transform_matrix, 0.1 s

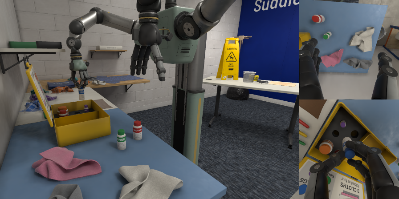R 541 -182 217, -4 4 -100, -73 68 6, 18, tips 0 -18 145, 23 2 145, 0 18 148, -23 1 145. L 399 369 342, 0 1 -100, -2 100 1, 126, tips 0 76 145, 23 -74 147, 0 -74 147, -23 -74 147. Base. Camera 670 853 412, -48 -83 -28, -87 49 1
right matrix: -0.685 -0.727 -0.040 0.541 -0.729 0.684 0.045 -0.182 -0.005 0.060 -0.998 0.217; gripper: 0.018; thumb: 0.000 -0.018 0.145; index: 0.023 0.002 0.145; middle: 0.000 0.018 0.148; ring: -0.023 0.001 0.145
left matrix: -1.000 -0.021 -0.003 0.399 -0.021 1.000 0.006 0.369 0.003 0.006 -1.000 0.342; gripper: 0.126; thumb: 0.000 0.076 0.145; index: 0.023 -0.074 0.147; middle: 0.000 -0.074 0.147; ring: -0.023 -0.074 0.147
base: 0.000 0.000 0.000

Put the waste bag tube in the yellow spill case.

right matrix: -0.685 -0.728 -0.037 0.563 -0.729 0.684 0.042 -0.208 -0.005 0.056 -0.998 0.205; gripper: 0.004; thumb: 0.000 -0.011 0.142; middle: 0.000 0.007 0.144; ring: -0.023 0.002 0.145
